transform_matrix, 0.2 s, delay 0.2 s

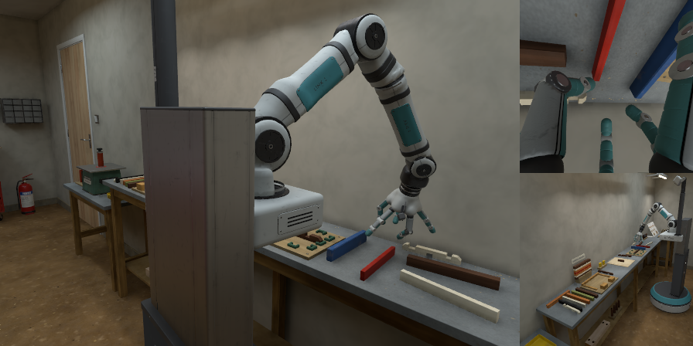R 621 -39 105, 19 33 -92, 47 80 38, 60, tips 0 -38 146, 112 -37 129, 22 31 146, -22 31 146, -112 -37 129. Base. Camera -370 -537 484, 62 76 -19, 78 -63 1
matrix: -0.864 0.467 0.191 0.621 0.504 0.798 0.330 -0.039 0.002 0.382 -0.924 0.105; gripper: 0.060; thumb: 0.000 -0.038 0.146; index: 0.112 -0.037 0.129; middle: 0.022 0.031 0.146; ring: -0.022 0.031 0.146; little: -0.112 -0.037 0.129
base: 0.000 0.000 0.000

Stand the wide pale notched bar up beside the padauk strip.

matrix: -0.432 0.797 0.422 0.668 0.902 0.384 0.197 -0.119 -0.005 0.465 -0.885 0.095; gripper: 0.061
